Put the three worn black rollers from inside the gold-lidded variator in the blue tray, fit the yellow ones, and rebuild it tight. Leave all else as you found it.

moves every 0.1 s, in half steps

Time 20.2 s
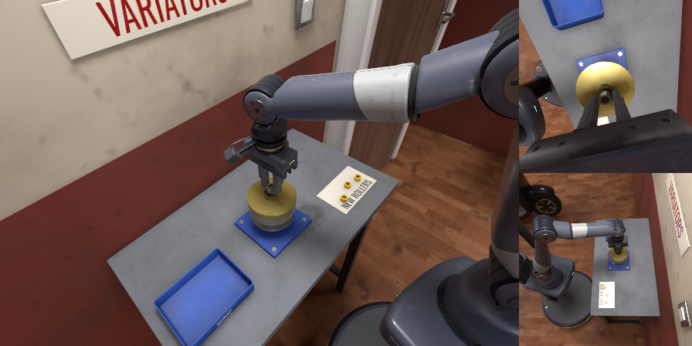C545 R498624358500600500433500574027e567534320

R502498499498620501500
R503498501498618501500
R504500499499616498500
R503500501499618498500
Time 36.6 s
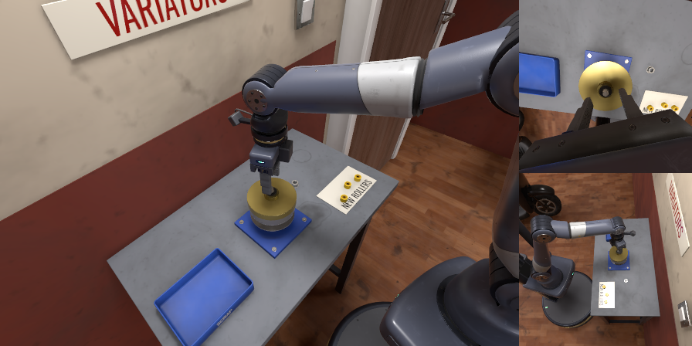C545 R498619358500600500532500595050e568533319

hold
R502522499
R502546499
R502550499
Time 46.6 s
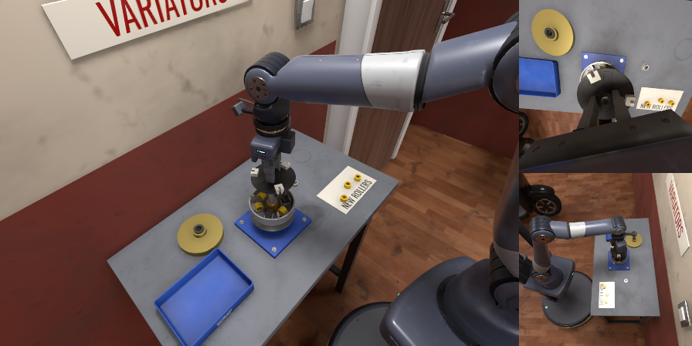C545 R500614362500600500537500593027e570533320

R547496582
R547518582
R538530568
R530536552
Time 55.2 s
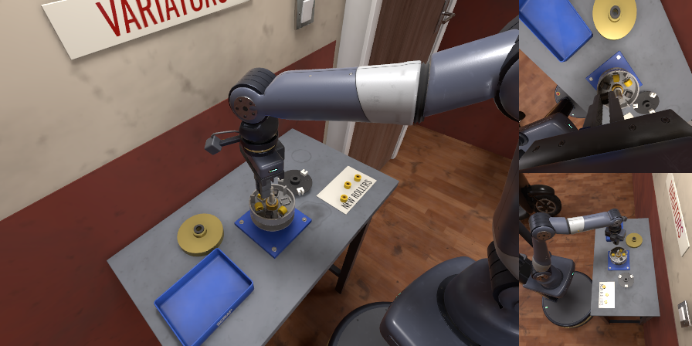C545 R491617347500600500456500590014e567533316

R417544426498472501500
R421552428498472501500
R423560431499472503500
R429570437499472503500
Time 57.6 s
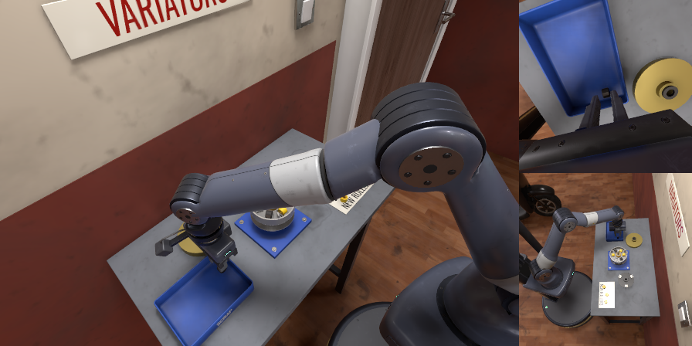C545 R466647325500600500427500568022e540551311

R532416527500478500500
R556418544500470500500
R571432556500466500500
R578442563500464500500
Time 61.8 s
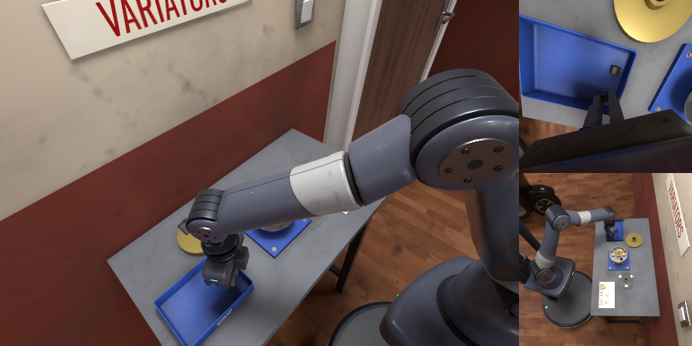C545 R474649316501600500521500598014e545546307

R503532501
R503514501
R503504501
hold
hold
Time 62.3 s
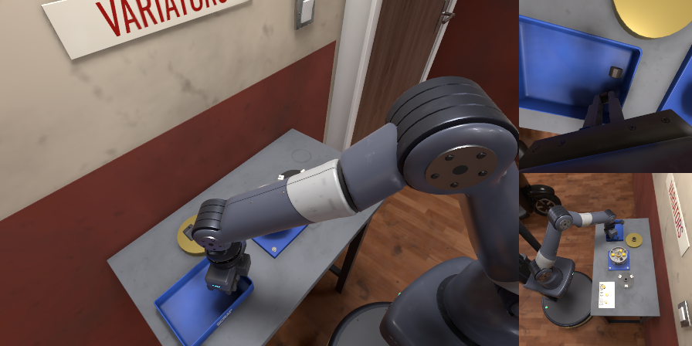C545 R474656316500600500524500597014e543547307

R501500502500500500510
R501498502500500500508
hold
R502498499
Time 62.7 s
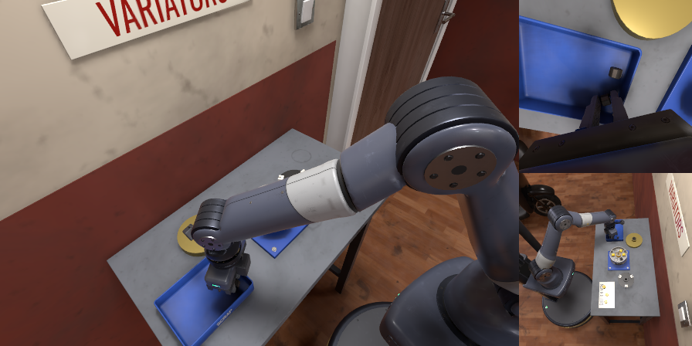C545 R474656316500600500524500597022e543547307

hold
hold
hold
R503484501
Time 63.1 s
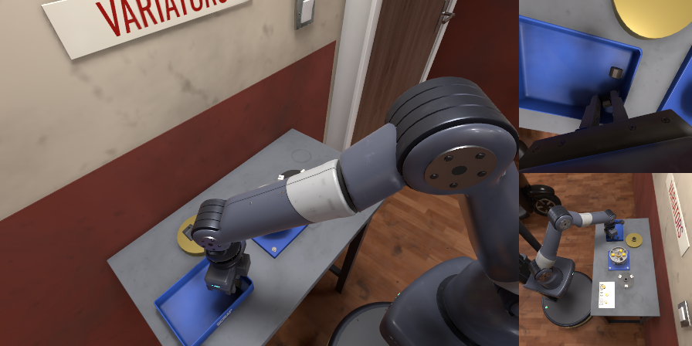C545 R474656316500600500524500597022e543547307

R503466501
R503440501
R505422504500504500500
R513412520500528500500
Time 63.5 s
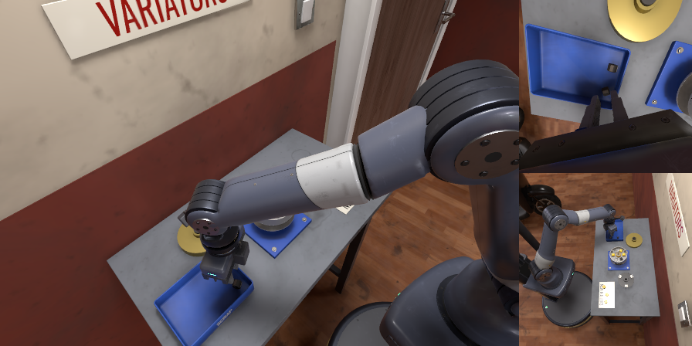C545 R475642317500600500528500596022e548543307

R523410542500554500500
R534418566500570500500
R544424581499578498500
R551436591499580498500
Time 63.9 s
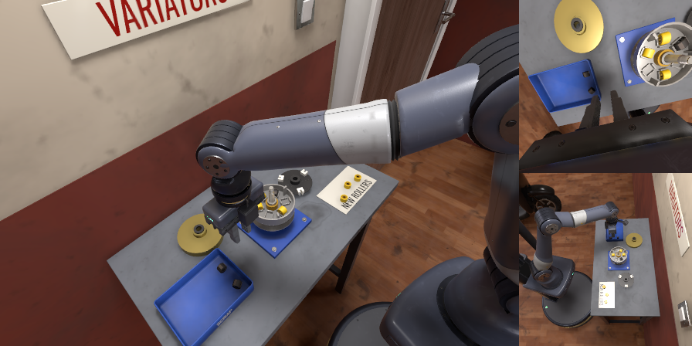C545 R482625332500600500572500569022e558537311

R551444594500580500500
R552450600500580500500
R554458599500578500500
R553470601500578500500
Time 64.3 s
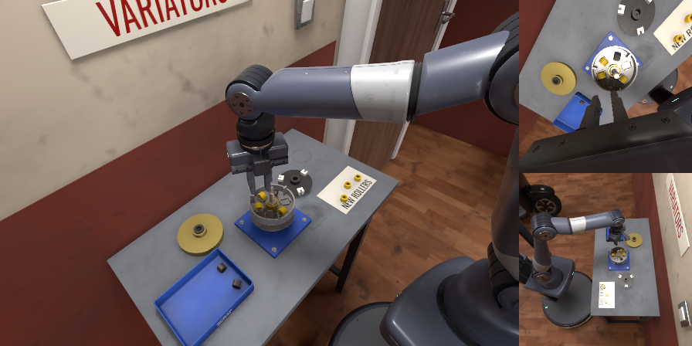C545 R493615353500600500599500515022e566534317

R553488597500574500500
R539518573502558499500
R522546540502538499500
R510562515500520500500
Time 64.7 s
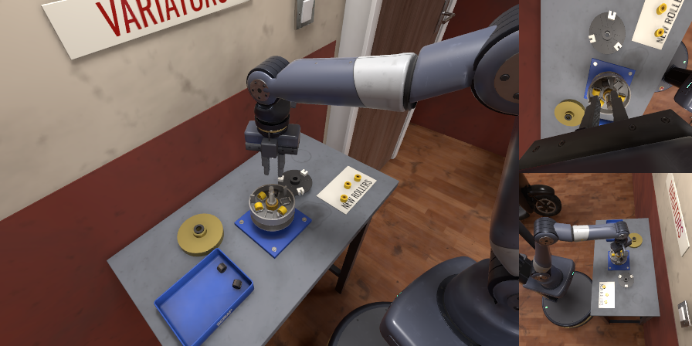C545 R500621367500600500597500477022e568535322

R505560504
R503538501
hold
hold
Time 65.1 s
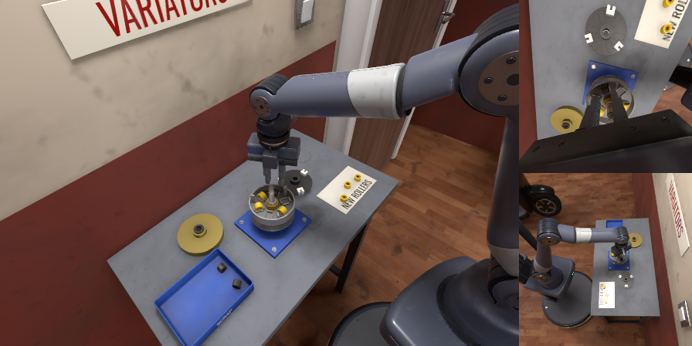C545 R500628367500600499597500476022e566536324

hold
hold
R497512499
R492526498502502499500
R494528499
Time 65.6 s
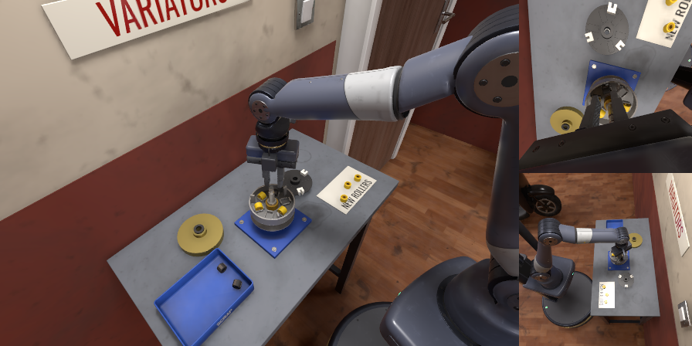C545 R499630367500600500597500476022e564537325

R500522500
R504514499
R508512497
R508514497
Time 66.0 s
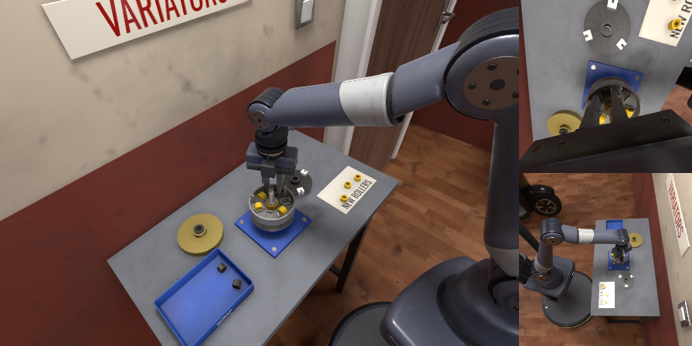C545 R499634367501600500597500475022e563538325

R504518499
R503512501
hold
hold
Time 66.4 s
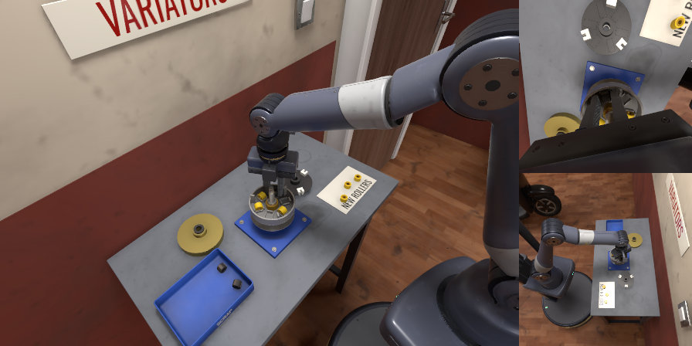C545 R500637367500600500597500475022e562538326

R503498501498500501478
hold
R502500499
hold
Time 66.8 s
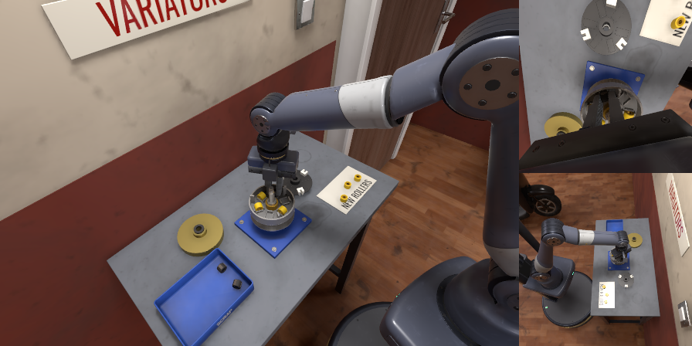C545 R500637367500600500597500475014e562538326

hold
hold
R502462499
R504426499
R504408499
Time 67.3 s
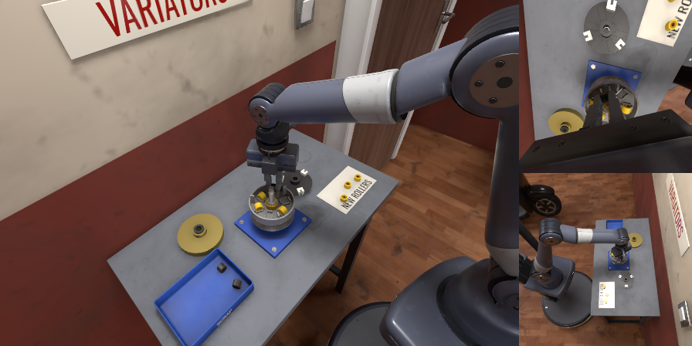C545 R500629366500600500597500475014e565536324

R501414497500498500500
R488428482500486500500
R474444462502472499500
R454478435502462499500
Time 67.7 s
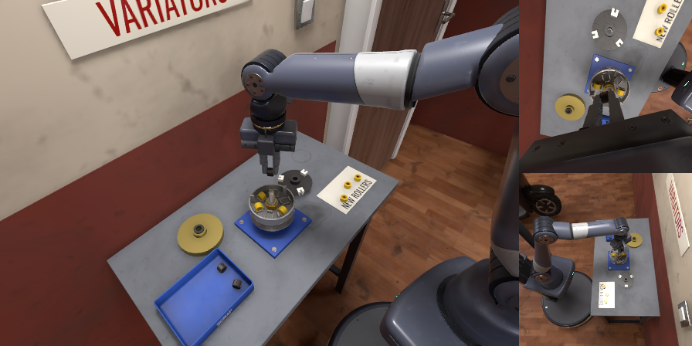C545 R498615364500600500598500482014e567534321

R439512416500454500500
R433538410498450501500
R435548413498452501500
R437554417498452501500
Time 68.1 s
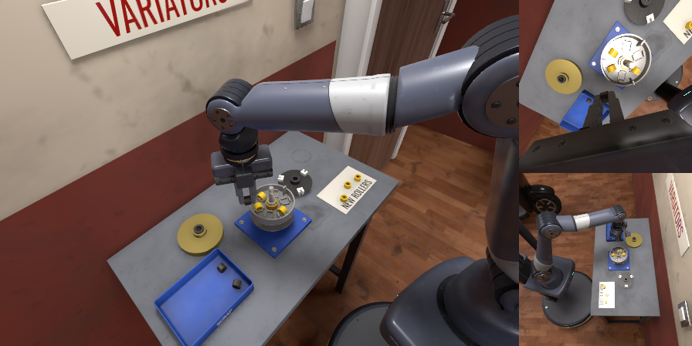C545 R483620344501600500598499521014e559537316

R438558418501452502500
R441564422501452502500
R443570422498450501500
R447578427498450501500
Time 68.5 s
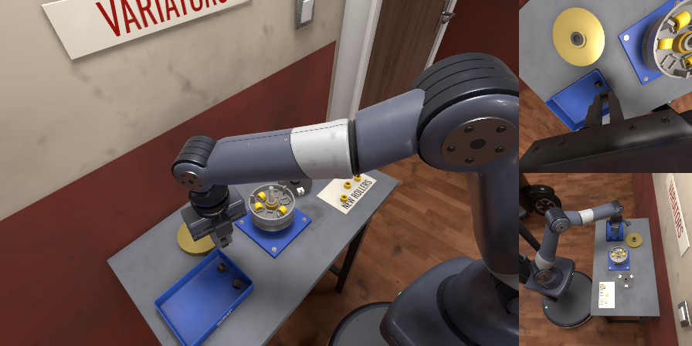C545 R471632329500600501586499551014e547545311

R451580434500454500500
R464580450500460500500
R479568473499470503500
R492550488499484503500
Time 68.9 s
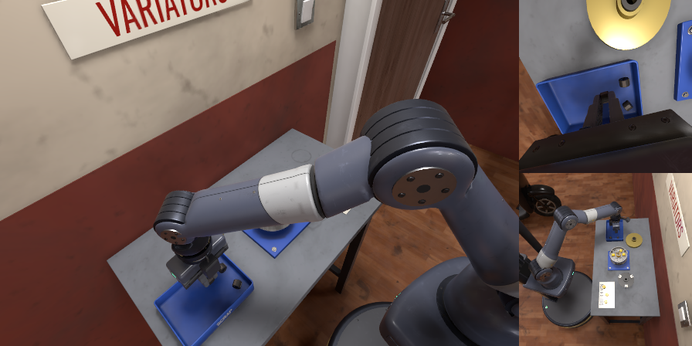C545 R461651316500600500563500577014e536554307

R499532496
R503514501
R503502501500500500500
R503500501
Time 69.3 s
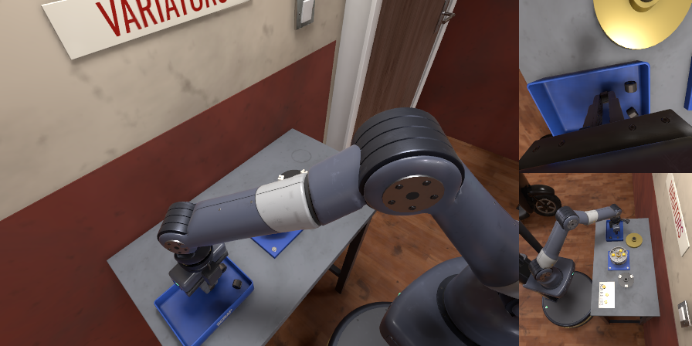C545 R461656315500600500561500579014e535555307

hold
R503500501500500500510
R503500501500500500508
hold
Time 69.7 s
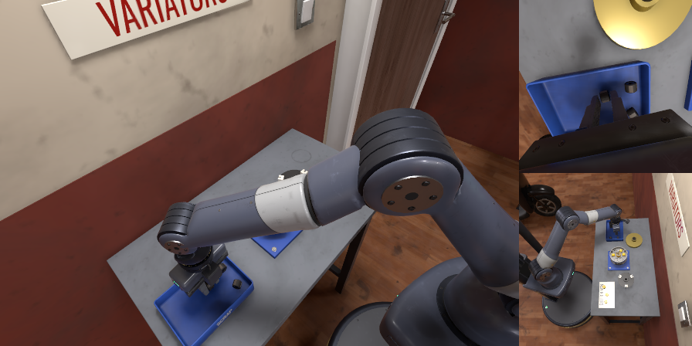C545 R461656315500600500561500579022e535556307

hold
hold
hold
hold
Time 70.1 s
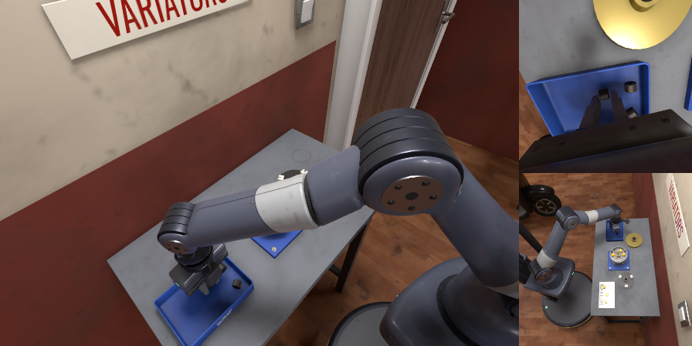C545 R461656315500600500561500579022e535556307

R503482501500500500510
R503464501
R511430505497490495500
R519404511494480492500
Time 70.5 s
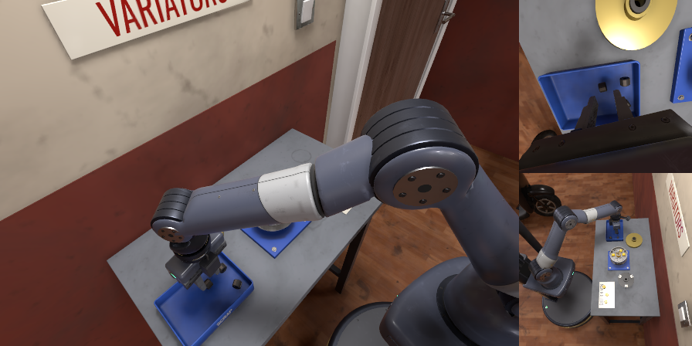C545 R462645316502600499557500582032e537553307

R538392525493476490500
R559398538492474488500
R575416551494474487500
R586432560494474487500
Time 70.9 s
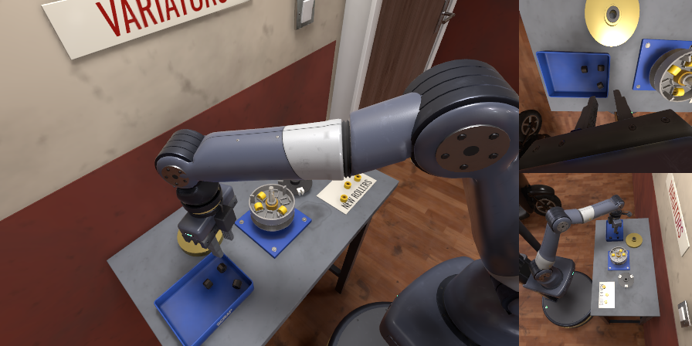C545 R475625325511599495541500591032e547545310

R596448568494474484500
R599464573496474486500
R604474577497472485500
R603484575497474485500
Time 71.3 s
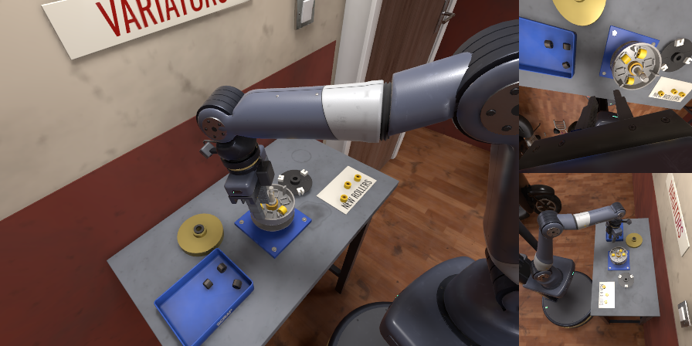C545 R496618341522597495522500598032e558538315

R605494579499474484500
R605502579499474484500
R604508580500472486500
R604514580500472486500
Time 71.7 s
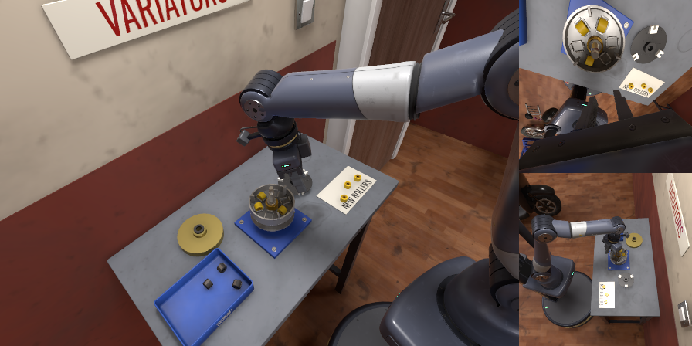C545 R518618358533594499502500600032e567534319

R603520578502474484500
R601526579502474484500
R600532578503474486500
R600538578504474485500
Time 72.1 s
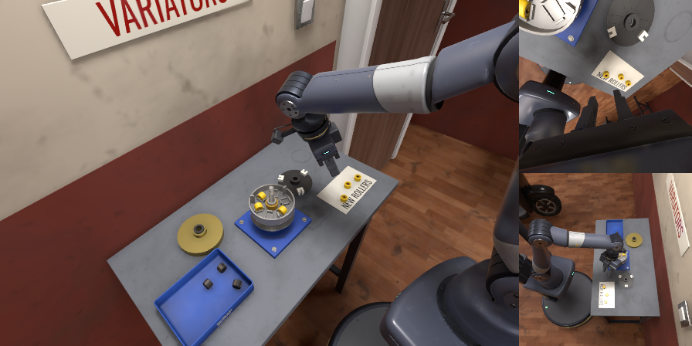C545 R539624375542591507483501598032e573533323

R597546577504472485500
R592554576506472487500
R585566570507472486500
R578576563507474486500
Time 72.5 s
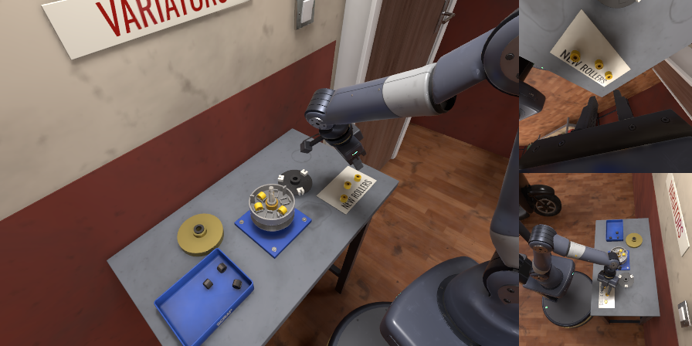C545 R558637390549585519463500593032e575534329

R555578547507476488500
R533574528506480491500
R513548513504488495500
R505518504
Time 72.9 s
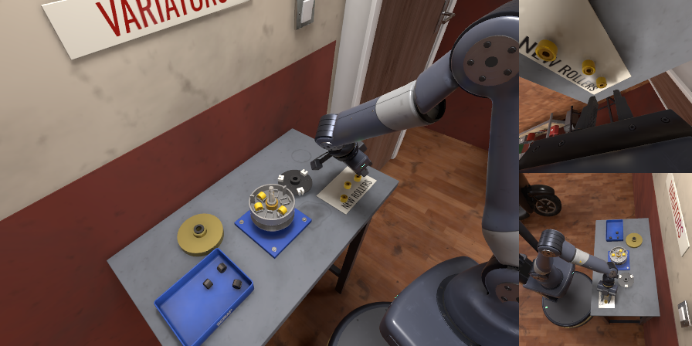C545 R564649396551582527453500588032e572538336

hold
hold
R501520497
R498538494
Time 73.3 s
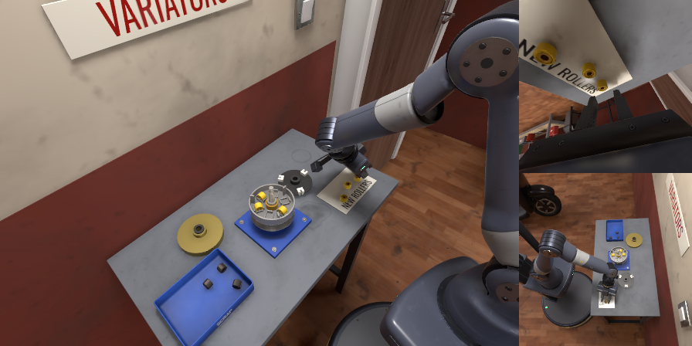C545 R564652395551582527453500588032e571539337

R499538496
R501526497
R502514499
hold
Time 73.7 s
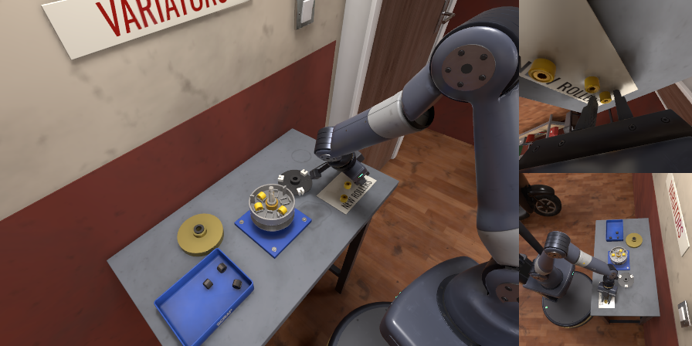C545 R564657395551582527453500588032e568542340

hold
hold
R500500500500500500468
hold
hold
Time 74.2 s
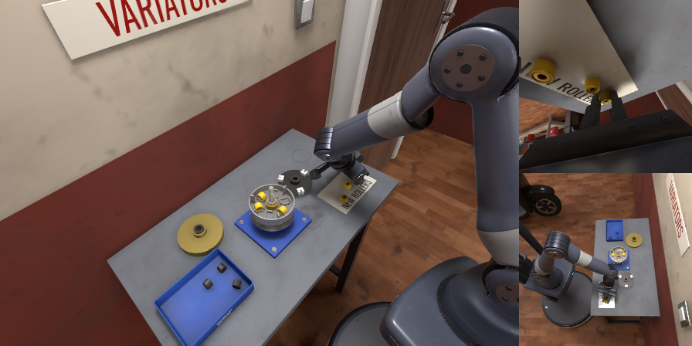C545 R564657395551582527453500588019e568542340

R503498501
hold
hold
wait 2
R502494499493500514500
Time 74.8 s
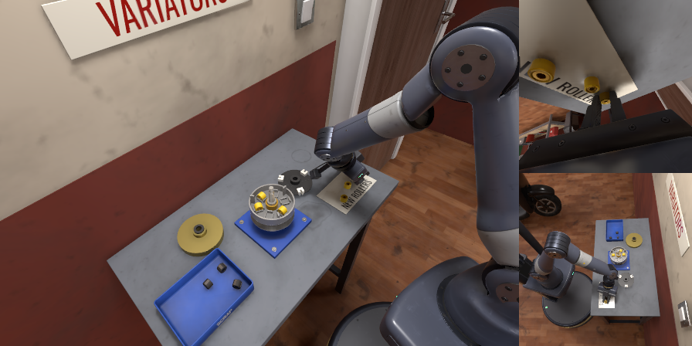C545 R564657395551582527453500588018e568542340

R500490500486500526500
R500488500483500533500
R499490498483500533500
R501492497485500532500
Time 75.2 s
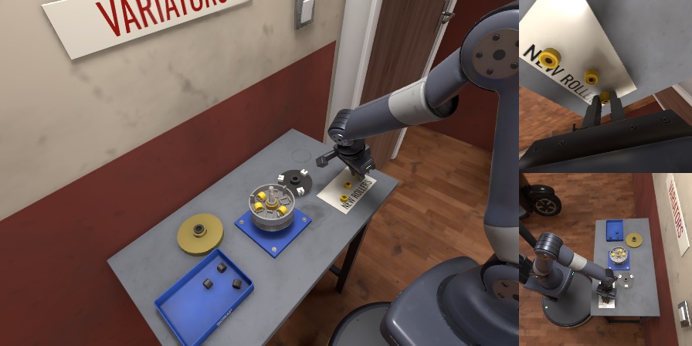C545 R564655395534592518453500588018e577537338

R501496497484498530500
R499498498482498531500
R499498498483500533500
R500498500483500533500
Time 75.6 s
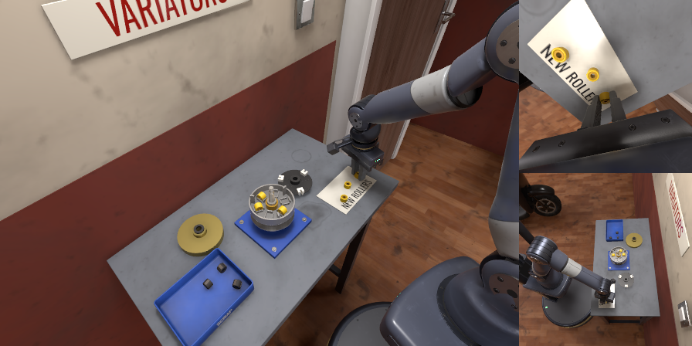C545 R563655395509600505452500588018e584535339

R500500500482500531500
R499500498482500531500
R501498497485500532500
R499498498485500532500
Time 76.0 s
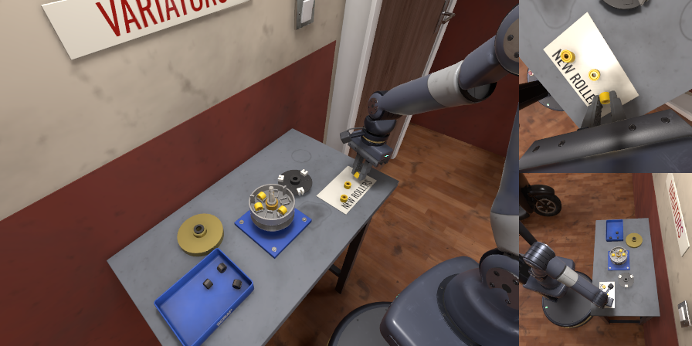C545 R563655395488599493453500588018e590536342

R499498498482498531500
R499502498482498531500
R499506498483500533500
R498510497483500533500
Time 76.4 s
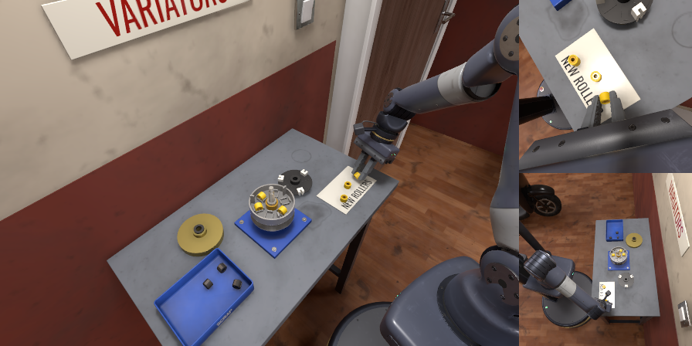C545 R563655394463591480452500588018e595540349

R499508498486500529500
R502504499491500518500
hold
hold
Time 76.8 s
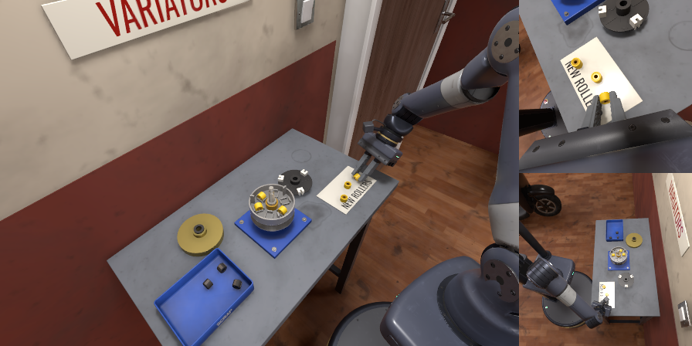C545 R563656394450582473452500588018e598543355

hold
hold
R499500498
hold
hold
R501500497
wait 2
R501500497500500500514
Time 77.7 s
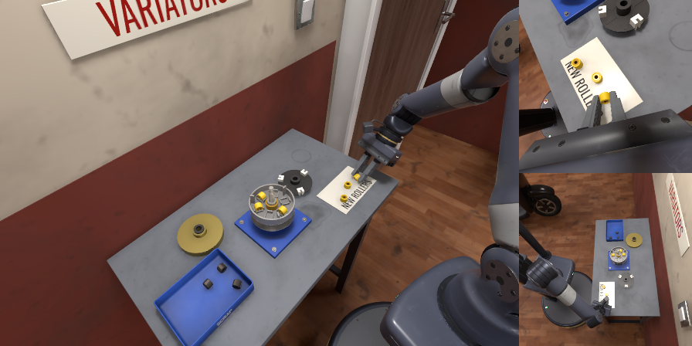C545 R562656394451583473452500588018e597543355

hold
R500500500
hold
hold
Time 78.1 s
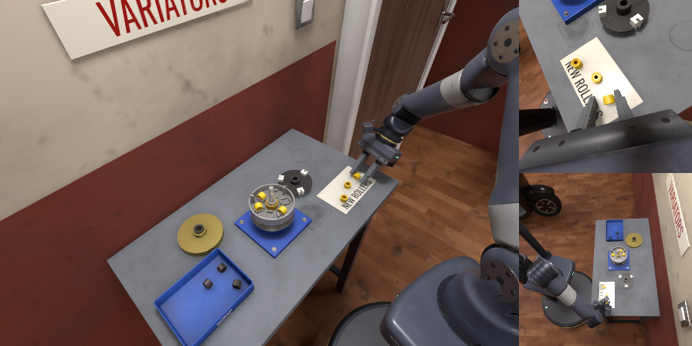C545 R562656394451583473452500588032e597543355

hold
R502476499
R498454497
R485454488
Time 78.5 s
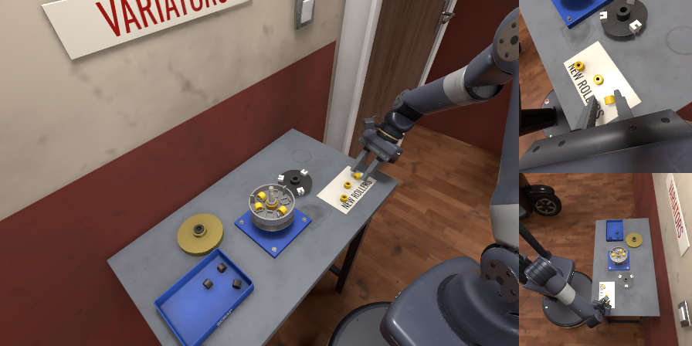C545 R562652394451583473452500588032e598541352

R470468477
R461490471
R462506472
R476508482
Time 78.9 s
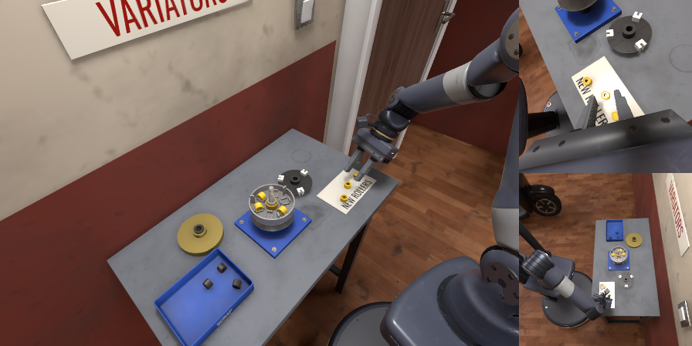C545 R555649389451583473452500588032e594538347

R493502493
hold
hold
R501520497
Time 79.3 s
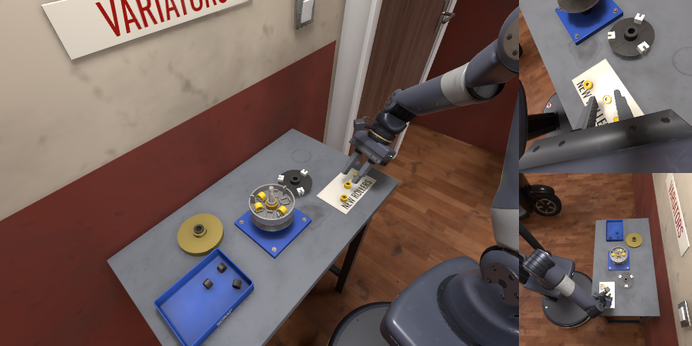C545 R554649388451583474452500588032e594538347

R498538494
R498538497
R499526498
R502514499
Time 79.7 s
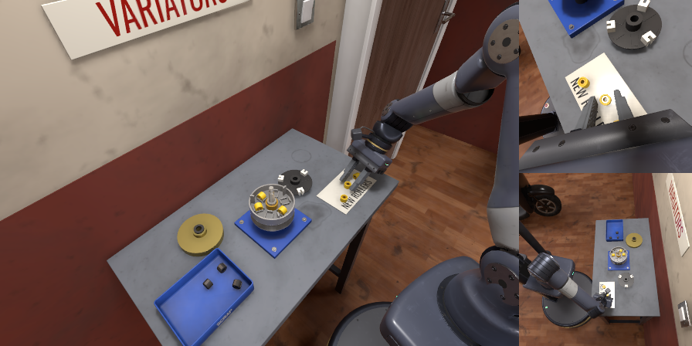C545 R553657387451583473452500588032e593541351

R502504499
hold
hold
R501498497500500500468
hold
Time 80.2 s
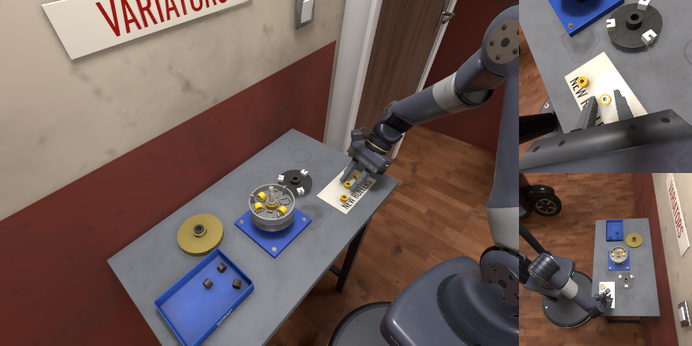C545 R554657387451583473452500588028e593542352

hold
R500500500
hold
hold
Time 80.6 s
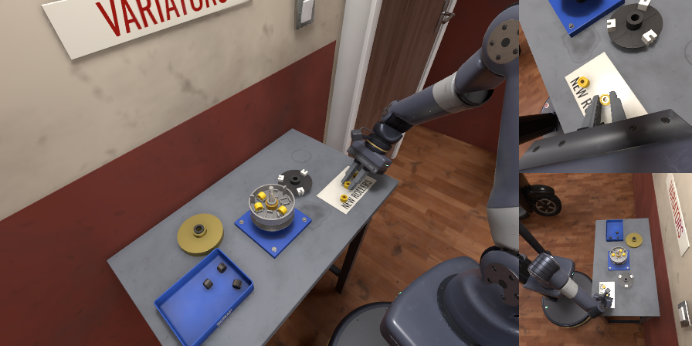C545 R553657387451583473452500588018e593542352

R502496499507500486500
R502490499514500474500
R502486499518500469500
R503490501518500469500
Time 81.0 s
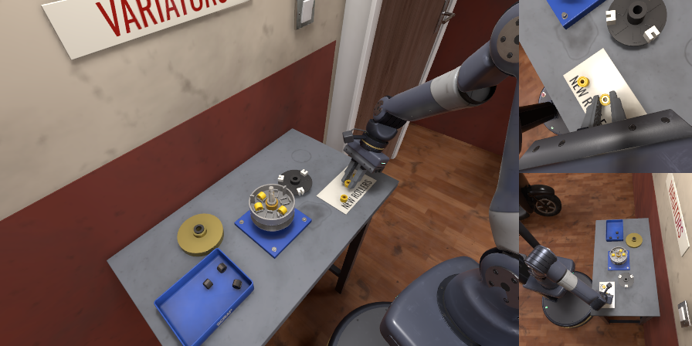C545 R554655387467593482452500588018e590538345

R503494501517500467500
R503496501517500467500
R503498501516500470500
R503498501516500470500
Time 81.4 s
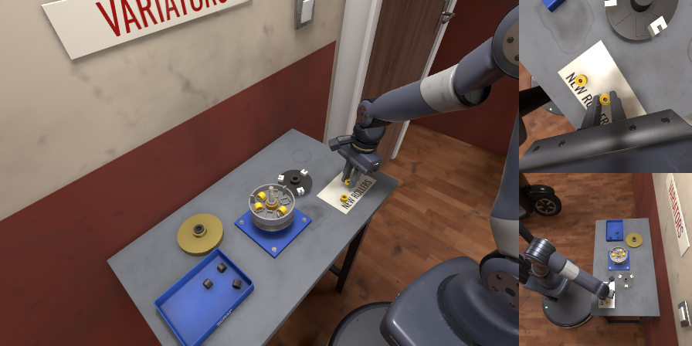C545 R554655387490599494452500588018e586535339

R502498499518500469500
R502498499518500469500
R503498501518500469500
R504498502517500467500
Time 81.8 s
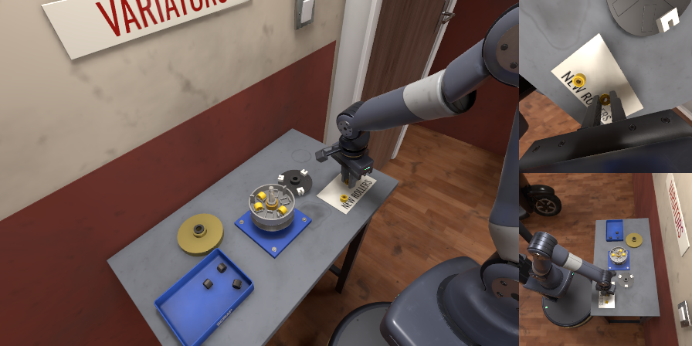C545 R554655388513599508452500588018e580535335

R503498501516500470500
R503500501516502470500
R504504499518502469500
R503506501517500467500
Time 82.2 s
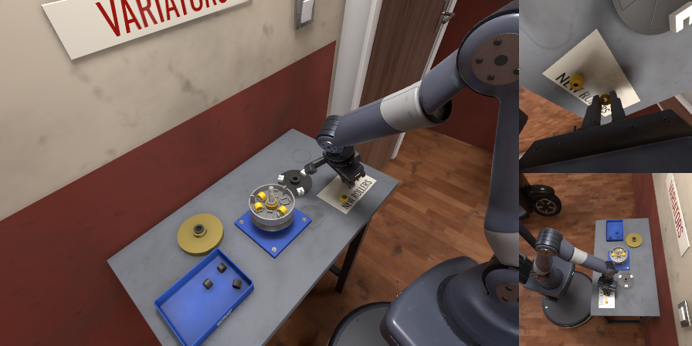C545 R555655388536591520452500588018e573537335

R503508501517500467500
R503508501516500470500
R503504501511500483500
hold
